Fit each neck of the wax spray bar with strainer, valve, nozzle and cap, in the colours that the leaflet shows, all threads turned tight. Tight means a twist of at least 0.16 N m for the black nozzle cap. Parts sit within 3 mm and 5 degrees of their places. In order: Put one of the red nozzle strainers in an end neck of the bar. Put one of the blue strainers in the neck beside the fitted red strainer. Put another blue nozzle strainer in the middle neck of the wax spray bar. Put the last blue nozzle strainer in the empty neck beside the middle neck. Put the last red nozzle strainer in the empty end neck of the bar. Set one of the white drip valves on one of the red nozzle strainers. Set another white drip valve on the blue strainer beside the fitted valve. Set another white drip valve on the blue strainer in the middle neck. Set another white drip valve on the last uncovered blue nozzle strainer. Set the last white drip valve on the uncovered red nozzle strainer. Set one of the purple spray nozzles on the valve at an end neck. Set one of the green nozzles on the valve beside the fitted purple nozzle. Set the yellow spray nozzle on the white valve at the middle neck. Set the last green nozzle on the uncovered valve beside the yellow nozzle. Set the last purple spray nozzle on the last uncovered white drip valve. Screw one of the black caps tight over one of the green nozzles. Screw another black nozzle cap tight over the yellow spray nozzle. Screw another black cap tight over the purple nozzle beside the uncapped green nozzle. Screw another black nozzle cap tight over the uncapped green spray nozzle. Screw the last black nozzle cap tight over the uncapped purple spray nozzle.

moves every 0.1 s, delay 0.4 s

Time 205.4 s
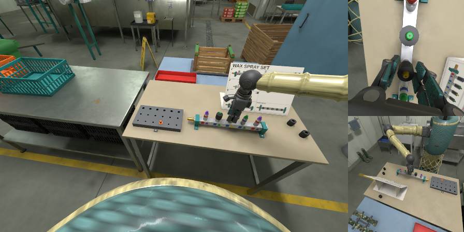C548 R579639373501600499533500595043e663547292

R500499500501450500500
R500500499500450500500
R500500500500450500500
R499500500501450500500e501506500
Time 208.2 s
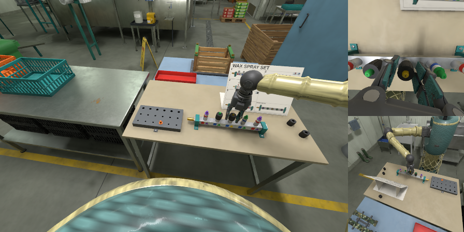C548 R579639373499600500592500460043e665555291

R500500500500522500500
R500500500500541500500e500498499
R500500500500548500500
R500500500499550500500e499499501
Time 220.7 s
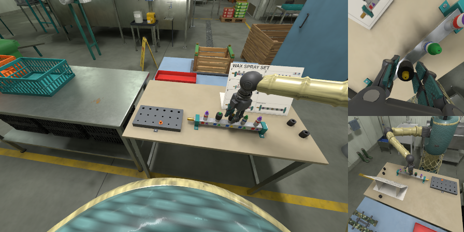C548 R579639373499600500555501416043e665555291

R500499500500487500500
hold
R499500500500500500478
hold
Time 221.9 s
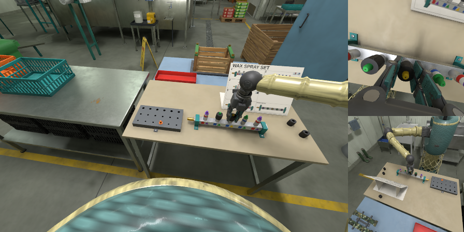C548 R579640373500600500596500474031e665555291

R499500500499550500500
R499500500499550500500
R499500500499550500500
R499500500499550501500e500500500
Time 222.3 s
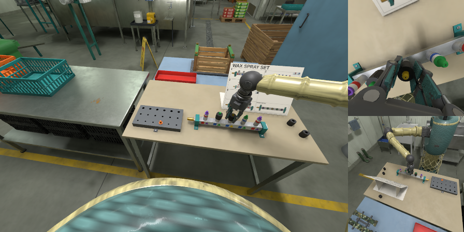C548 R579640373500600500555500417031e665555291

R499500500499550501500
R500500500499550501500
R499500500499551501500e500500500
R499500500499551501500
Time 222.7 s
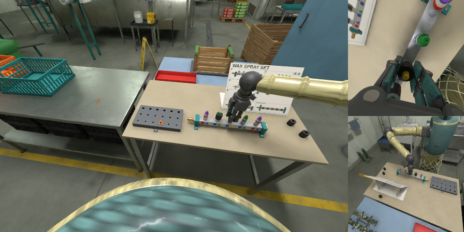C548 R579640373500600501482501402031e664554291

R499500500499550501500
R499500500499550501500
R499500500499550501500e501500499
R499500500499550501500
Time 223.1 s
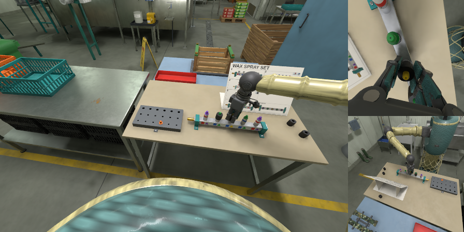C548 R579640373501600501418501442031e664553292

R499500500500550502500
R499500500500550502500
R499500500500550501500e501502499
R499500500500550501500
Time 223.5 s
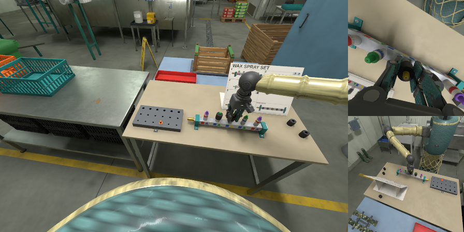C548 R579640373501600500401501515031e663551292

R499500500500550501500
R499500500500544501500
R499500500500536501500
R499500500500527501500
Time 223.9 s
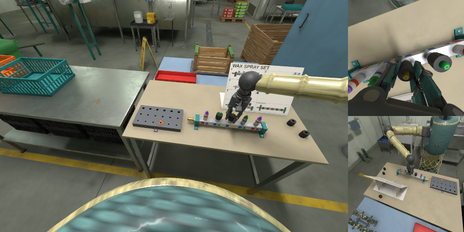C548 R579640373501600500440501580031e663550292

R499500500500519501500
R499500500500513501500e502503498
R499500500501509501500
hold
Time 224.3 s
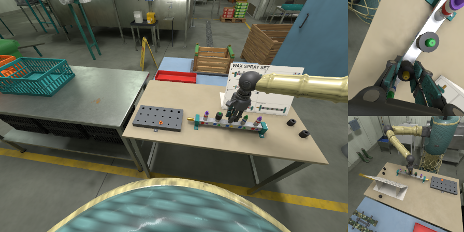C548 R579640373501600499497501600031e662548292

R499500500500500500500
hold
hold
hold
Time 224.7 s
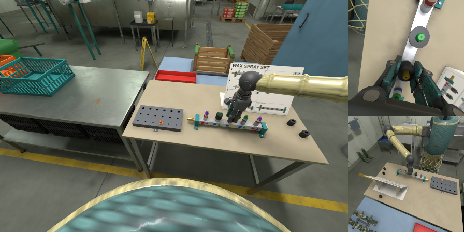C548 R579640373501600499512501599031e663548292

hold
R499500500500500500515
hold
hold
R500499500
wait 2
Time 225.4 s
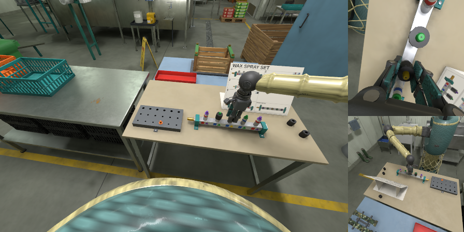C548 R579640373501600499512501599046e663548292

R499493500500480500500
R499484500500460500500
R499475499500453500500
R501469499500453500506e504496492
R509463500500454500500
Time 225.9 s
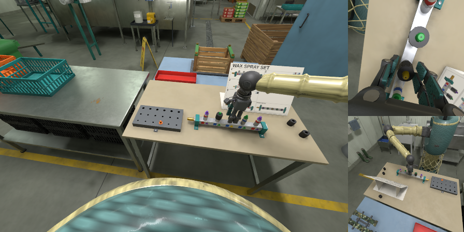C548 R579639373501600499499501600046e663548292

R519461501500456501500
R529470502500458501500
R539483502500460500500
R543493503500460500500
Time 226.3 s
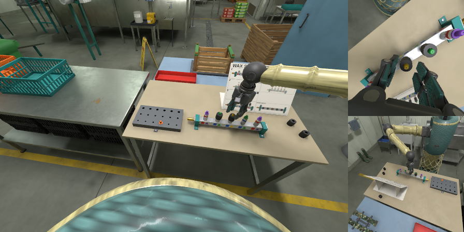C548 R581626373501600499434501575052e664546288

R545499503501460500500e513513477
R545503503501461500500e512516479
R544507502500461499500
R543510502500460499500
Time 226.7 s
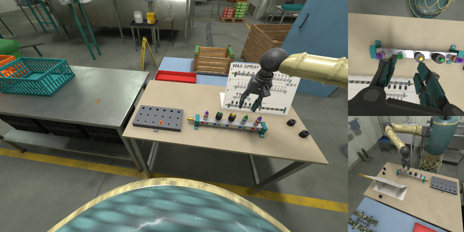C548 R597617374500600499402500522052e670547278

R543511503501460500500
R543512503501461500500
R542513502501461499500
R542515502501461499500
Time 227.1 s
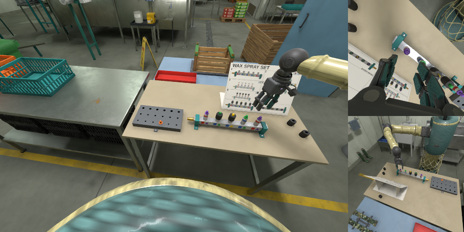C548 R617619375500600499408500462052e674553269

R541515503501460499500
R542515502501460499500e504512492
R541516502500461499500e504513492
R541518502500461499500e503511494
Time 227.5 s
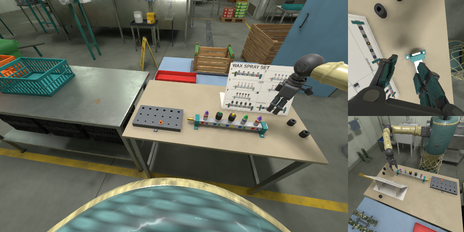C548 R636625377500600500445500416052e677557263

R540519503501460499500e502508495
R540518503501460500500
R539519502501460499500
R537520502501459499500
